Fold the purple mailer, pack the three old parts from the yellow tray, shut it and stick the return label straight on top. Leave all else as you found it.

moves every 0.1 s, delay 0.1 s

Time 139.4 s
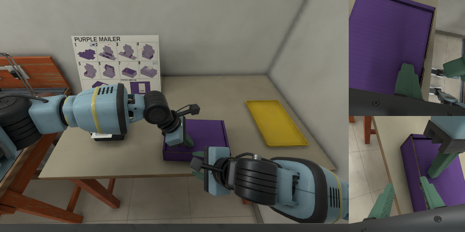C549 R517615303459578547504450586047e613595268 L514620324550587499498500400000e415561301 E500549

R516491512485499503500 L480461500506501501500e478473497
R516491512486499503494 L463477500511502502500e464480489
R515491513486499503500 L452494502517501502500e455489482
R516492513485499503495 L447506503520501502510e451496476
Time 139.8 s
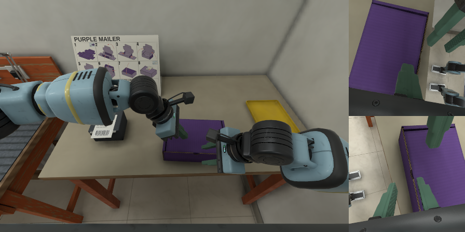C549 R524611309455585529504470595036e619586269 L506607324549587506496509400000e406552299 E500549

R516492512485498503500e506485505 L446507503521502503508
R516490513486498503494 L445502504522502504503
R517490514488499502500 L445500504522502503500
R517491514491500502494 L444501504521502503506
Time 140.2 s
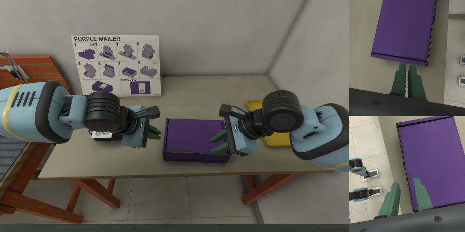C549 R531607314451587509503491600025e622580271 L483608325545583532493539408010e385550287 E500549

R518490517495500501500 L444499505522502503500
R519490518498500500493 L445498504522502503505
R519490518 L445498504522501503500
R519490518500500500496 L445497504522501503504
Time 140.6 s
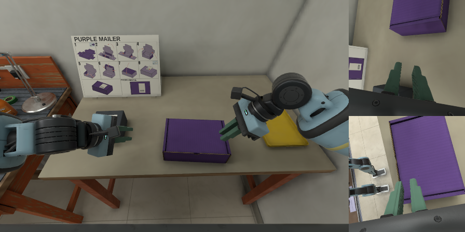C549 R539603322450587501503500600012e623577272 L459607327543571556488566426021e366553265 E500549

R519491519 L445495500522501503500
R519491519500500500493 L448494495521501503505
R517492516 L459498489516501503500
R514492513 L469502486511501502500
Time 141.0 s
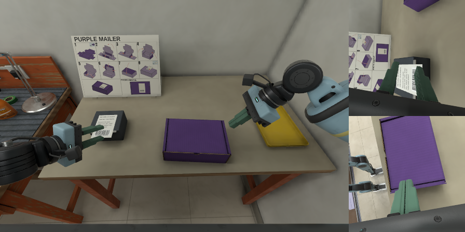C549 R547599330450587501503501600000e623574273 L435606326542551575483586451030e356552239 E500549

R512494512 L476503486508501501500
R508497508 L486502491
L495501497
R500500500
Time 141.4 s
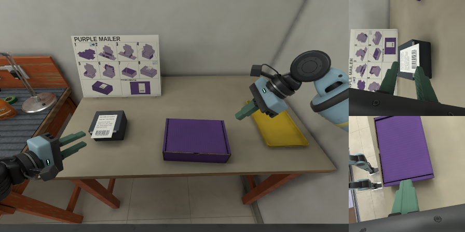C549 R552596335450587501503500600000e623572274 L425606321542543580481590462030e354548227 E500549

hold
hold
hold
L500507503504500499500
L501514505506500497500
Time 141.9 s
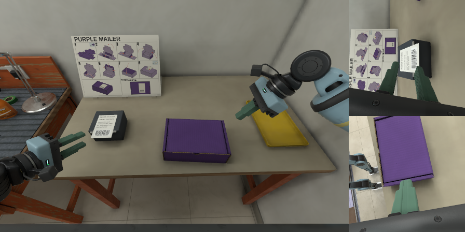C549 R552596335450587501503500600000e623572274 L424606321542543580481591462030e354548227 E500549

L502517506507500496500
L502516506508499496500
L504517509509499496500
L507521516511500494500e508523529
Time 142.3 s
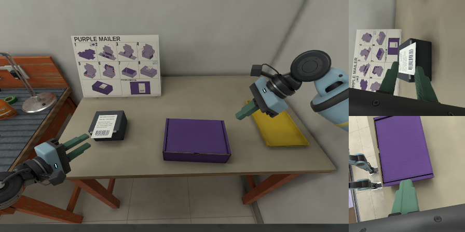C549 R552596334450587501503500600000e623572274 L425613323543532585486595472030e355553233 E500549

L510520521510500494500
L512511523506500497500
L509504517
L504501508
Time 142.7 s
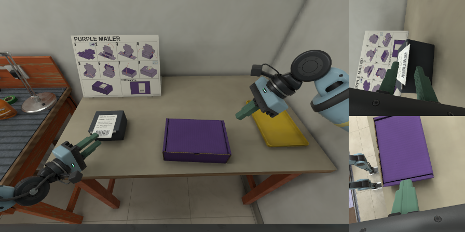C549 R552596334450587501503500600000e623572274 L429620331545517588492599485030e359562244 E500549

L501500502
hold
L500500500500500500480
hold
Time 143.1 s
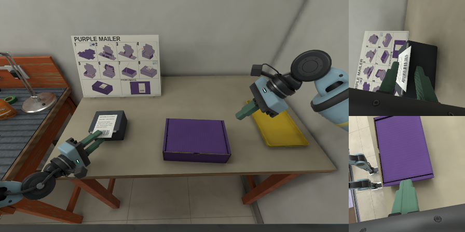C549 R552596334450587501503500600000e623572274 L430620334545517588492599485030e360563246 E500549

hold
hold
L500500500500500500490
hold
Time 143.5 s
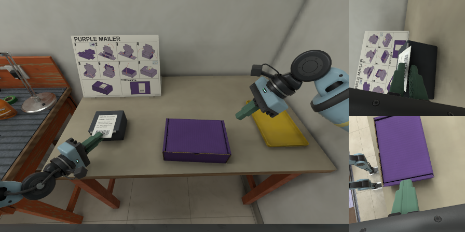C549 R552596334450587501503500600000e623572274 L430620334545517588492599485003e360563246 E500549

hold
hold
hold
hold
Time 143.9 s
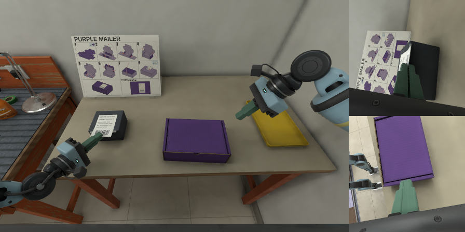C549 R552596334450587501503500600000e623572274 L430619334545515588494599486001e360563246 E500549

hold
hold
R481498507 L495485491
R462496514 L493466483
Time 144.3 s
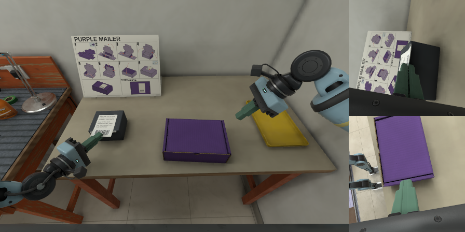C549 R552596335450587501503500600000e623572274 L430618333545515588494599486000e360563246 E500549

R453494516 L502456482
R454494516500501500500 L517463485
R456495516 L535477491
R459496515501501500500 L548492496500501500500
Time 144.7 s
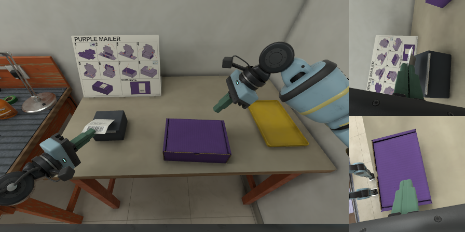C549 R532594342450587501503501600000e610573286 L433602326544517588492599485000e356555237 E500549

R474498509 L553500498500502500500e515520541
R491499503 L553501498500502500500e519520544
L553500498500502500500e524521545
R501501500 L553501497500502500500
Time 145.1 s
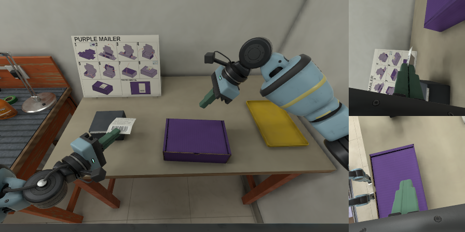C549 R523593345450587502504500600000e601572292 L456602325547517587492598485000e362563252 E500549

L553501498500502500500
L553501498500502500500e537523541
L553501498500502500500e541521539
L553500498500502500500e544519535
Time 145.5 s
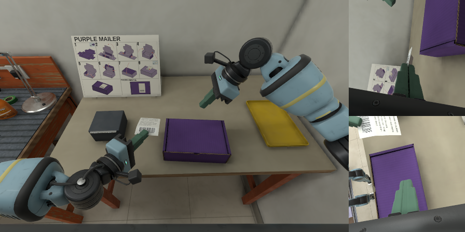C549 R523593345450587502504500600000e601572292 L479603325549517585491598485000e376573271 E500549

L553501498500502500500e546519531
L552501498500502500500e548517527
L552501498500502500500e549516523
L553500498500502500500e550513519
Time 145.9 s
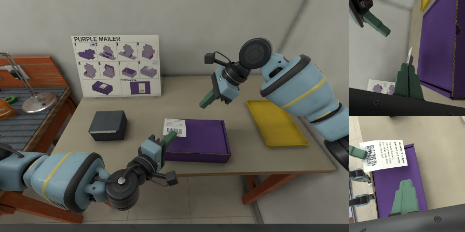C549 R523593345450587502504500600000e601572292 L502603324552517584491598485000e396581284 E500549

L553501498e551513516
L548500498e549510512
L530501499
hold
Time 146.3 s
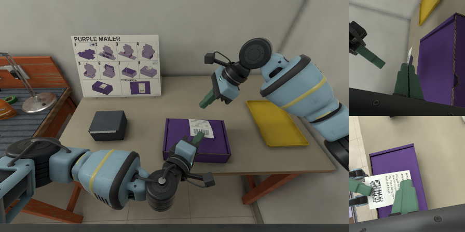C549 R523593345450587502504500600000e601572292 L524603323553517583490598485000e420587292 E500549

hold
L499500499
hold
hold
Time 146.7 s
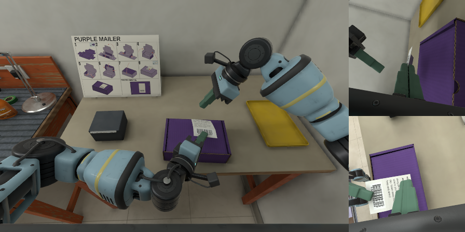C549 R523593345450587502504500600000e601572292 L524603323553518583490598485000e420587292 E500549

L499518502
R500503500 L499535503
R501522499 L499536502e500514491
R501541499e504515491 L500526501e501509494
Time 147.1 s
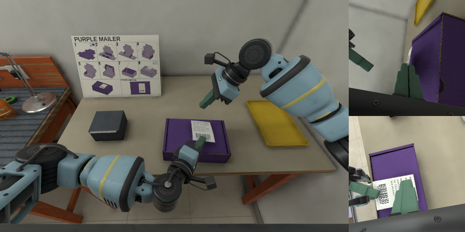C549 R523594345450587502504500600000e601573292 L524613324553518583490598485000e420591290 E500549

R502550499 L500515500e501505497
R502548500 L500505500
R501542499
R500531499
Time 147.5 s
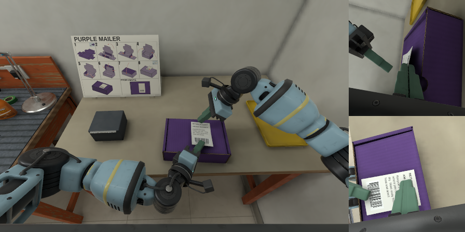C549 R524615344450587502504500600000e602580287 L524618324553517583490598485000e420593288 E500549

R500517500
hold
hold
L500499500500500500510
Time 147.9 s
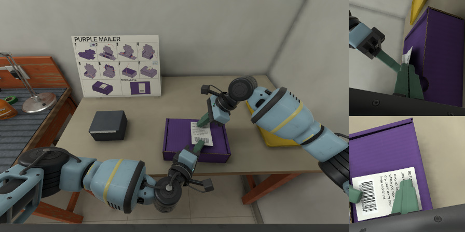C549 R524619344449586502504499600000e602583286 L524618325553517583491598485000e420593288 E500549

L500497500500500500512
L500496500
R500507500 L500497500
L500498501
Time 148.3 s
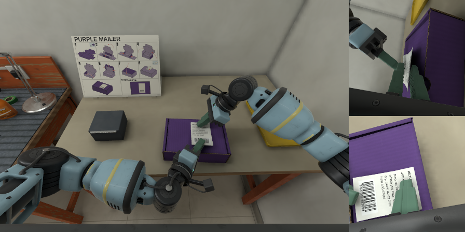C549 R524620344449586502504499600000e602583286 L524617325553517583491599486012e420593289 E500549

L499499500
L496500496
L493501491
L492500488
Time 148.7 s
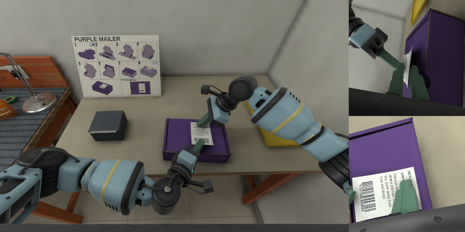C549 R524620344449586503504499600000e602583286 L523616323553517583491598485012e420593288 E500549

L488497488
L475490494498498500500e477492498
R500506499 L460484501495496500511e465483499
R500500495499500496500 L452481506489492500500e462478498
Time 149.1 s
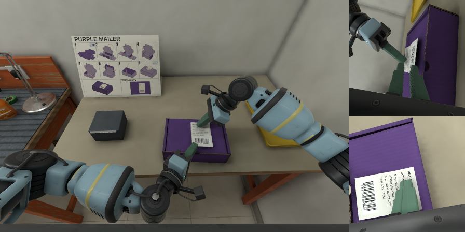C549 R524620344449586503504499600000e602584286 L514613319551519584491598483012e414592287 E500549

R499495488499500493500 L450483508483488501524e465478497
R499495480499500494500 L450483511480486501500e468475498
R500500476499500495500 L450486513480486501517e469473497
R500506482500500497500 L451490518480486501500e470471496
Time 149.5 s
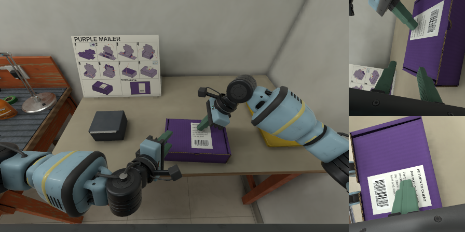C549 R524619338456590502504500600000e603582286 L493606322536540584495591458046e398583285 E500549

R499508491 L451492521480486501517e472470495
R500506497 L451493523480485501500e475470494
L455494521481486501500
L472496513488492501500
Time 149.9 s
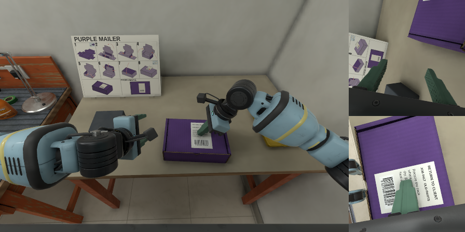C549 R523620334457590502504499600000e605583284 L471602331519564574506575434070e386570283 E500549

L491499504495497500500
hold
hold
R500500500500500500500
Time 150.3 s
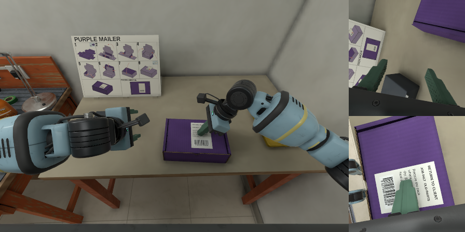C549 R523620335457590502504499600000e605583284 L467602333515570570510569429070e383566282 E500549

hold
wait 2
R500500500500500500521
hold
hold
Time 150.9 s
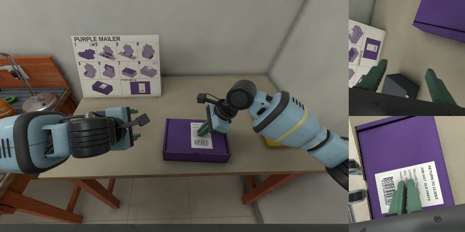C549 R523620334457590503504499600012e605583284 L467601333515570570510570429070e383566282 E500549

hold
R500501501500500500521
hold
hold
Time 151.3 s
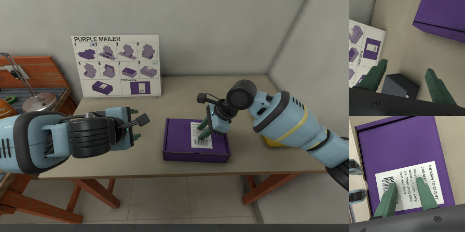C549 R523620335457590503504499600041e605583284 L467601333515570570510570429070e383566282 E500549

hold
R500501500500500500521
hold
R500501501
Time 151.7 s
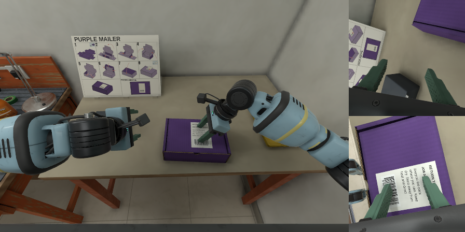C549 R523620334458590503504499600062e605583284 L467602333515570570510570429070e383566282 E500549

hold
R500501501499500500522
hold
hold
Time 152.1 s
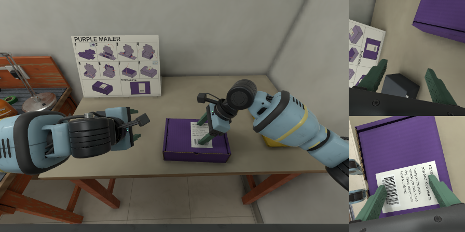C549 R524620335457590502504499600083e605583284 L467602333515570570510570429070e383566282 E500549

hold
hold
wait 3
R506482497499500500500
R515464494
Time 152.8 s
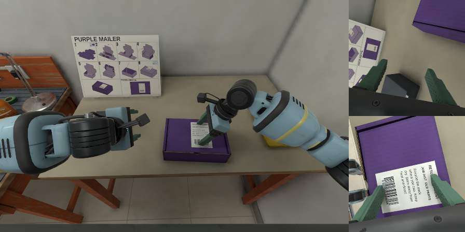C549 R524619334458591502504499600084e605583284 L467602333515570570510570429070e383566282 E500549

R529461491505502499500
R541470488510505499500
R547475487513506500500
R548476488514506500500 L500500500
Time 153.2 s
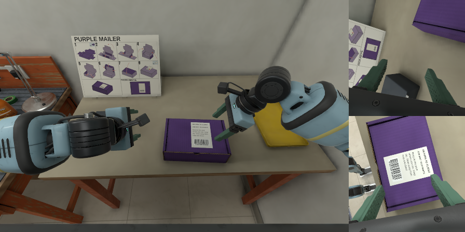C549 R538604330458590513509489599084e616577279 L467602333515570570510570429070e383566282 E500549

R548477488514507499500
R545478489513507499500
R528486493508504499500
R510495498
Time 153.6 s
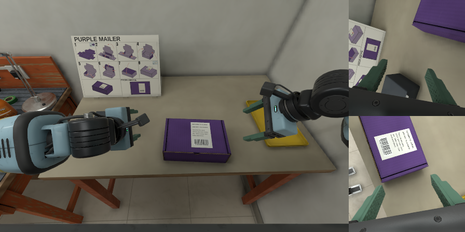C549 R557594326462586535518470594084e634568260 L467602333515570570510570429070e383566282 E500549

R500500501
R499500501500500500500
hold
hold
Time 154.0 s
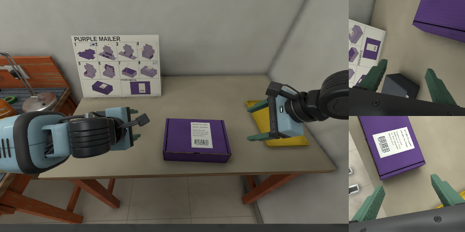C549 R558594325462585536518469593084e636567257 L467602333515570570510569429070e383566282 E500549

hold
hold
hold
hold
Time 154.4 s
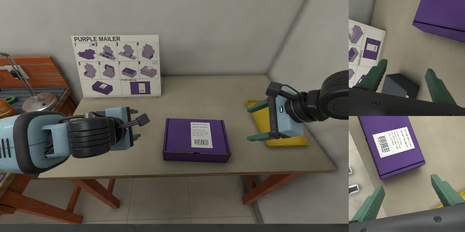C549 R558594325462585536518469593084e636567257 L467602333515570570510570429070e383566282 E500549

hold
hold
hold
hold
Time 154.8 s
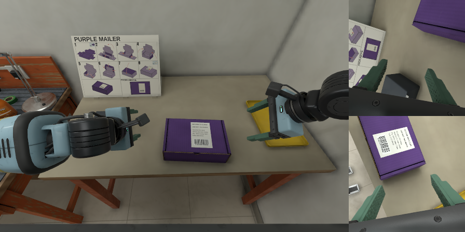C549 R558594325462585536518469593084e636567257 L467602333515570570510570429070e383566282 E500549

done
